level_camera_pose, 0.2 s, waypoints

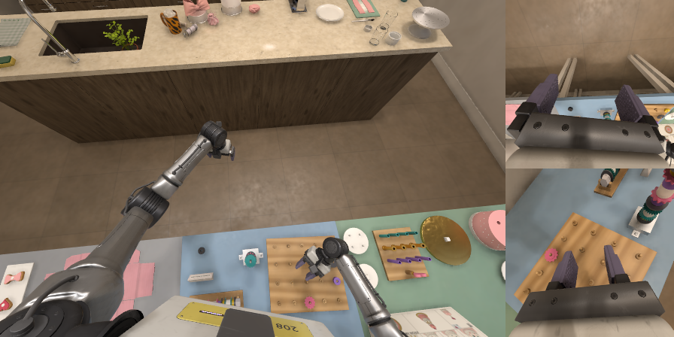R 213 841 -130, -60 60 -53, -66 0 75, 45. L -142 730 352, 0 100 0, 99 0 -15, 94. Base. Camera 1003, 0 93 36, 100 0 0
R553710218440560447434500575045 L464683338500600500599500485094 B500500500

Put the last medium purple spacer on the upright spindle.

R565714213440560447434500575045
